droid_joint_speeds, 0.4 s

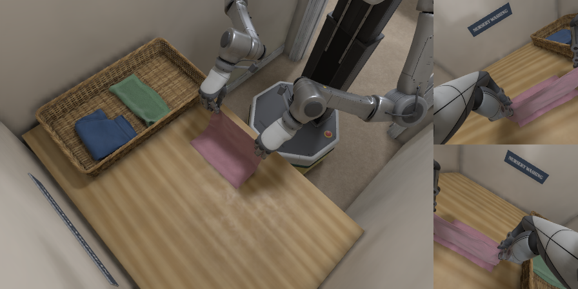R joints 39 16 -54 91 13 -72 62, 659 25 151, -1 13 -99, 99 13 0, 0, tips 17 42 136, 27 54 136, 6 51 135, -11 51 132. L joints 19 31 -31 107 14 -74 52, 632 229 152, 2 -14 -99, -99 -13 0, 0, tips 17 -40 136, 24 -54 136, 6 -52 136, -11 -51 131. Torso joints 892. Base. Camera 1070 496 1089, -31 -34 -89, -80 60 6

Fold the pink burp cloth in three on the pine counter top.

[-0.11, 0.00, -0.05, 0.00, -0.11, 0.07, 0.03, 1.00, 0.000, 0.000, 0.000, 0.000, 0.000, 0.000, 0.000, 0.000, 0.000, 0.000, 0.000, 0.000, -0.11, 0.00, -0.06, -0.01, -0.10, 0.11, 0.05, 1.00, 0.000, 0.000, 0.000, 0.000, 0.000, 0.000, 0.000, 0.000, 0.000, 0.000, 0.000, 0.000, 0.002, 0.000, 0.000, 0.000]
